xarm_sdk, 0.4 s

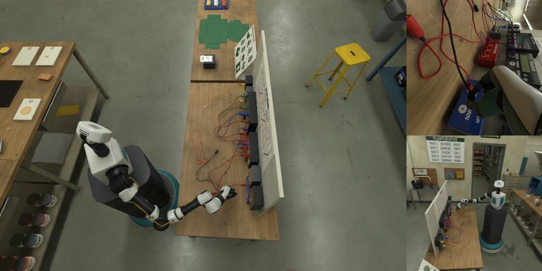R 591 -465 95, 67 -36 -65, 47 88 0, 2, tips 14 35 124, 16 60 126, 6 45 62, -10 43 56, -22 42 51. Base. Camera 326 -703 1562, 17 44 -88, 89 -45 -5
arm.set_servo_cartesian([591.4, -465.3, 94.9, -179.9, 49.3, 152.1])
arm.set_gripper_position(22)
arm.move_thumb(14.3, 35.2, 124.4)
arm.move_index(15.5, 59.9, 125.7)
arm.move_middle(6.4, 45.4, 62.2)
arm.move_ring(-10.4, 43.2, 55.7)
arm.move_little(-21.9, 41.7, 51.0)
base.move(0.0, 0.0, 0.0)

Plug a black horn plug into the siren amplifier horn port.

arm.set_servo_cartesian([606.3, -473.2, 78.5, -179.9, 49.3, 152.1])
arm.set_gripper_position(0)
arm.move_thumb(19.9, 71.1, 106.5)
arm.move_index(23.5, 23.1, 104.8)
arm.move_ring(-10.1, 42.6, 55.8)
arm.move_little(-21.4, 41.3, 51.9)
base.move(-0.1, -0.1, 0.0)
